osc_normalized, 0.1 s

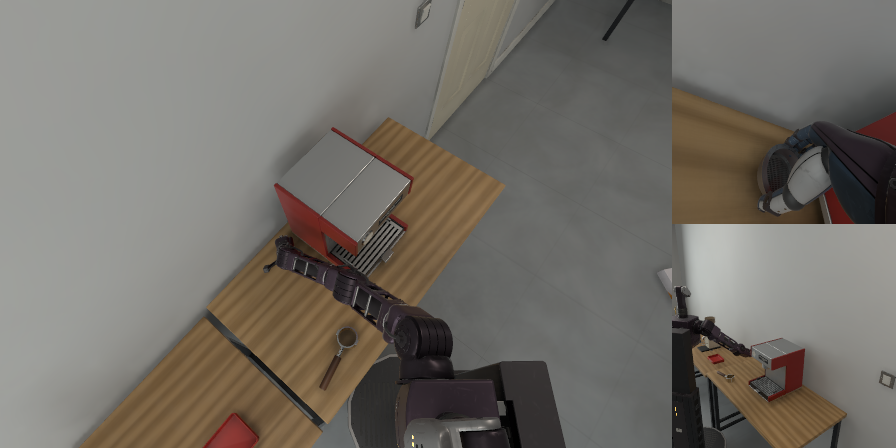R 464 -555 846, 0 0 -100, 34 -94 0, 58, tips 13 5 105, 17 75 105, 3 77 105, -11 75 103, -23 75 91. Base. Camera 203 -57 2134, 5 -43 -90, -100 1 -6

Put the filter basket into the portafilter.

[-0.004, 0.005, 0.050, 0.000, 0.000, 0.000, -0.07, 0.000, 0.000, 0.000, 0.000, -0.007, -0.001, 0.000, 0.000, 0.000, 0.000, 0.000, 0.000, 0.000, 0.000, 0.000, 0.000, 0.000, 0.000]
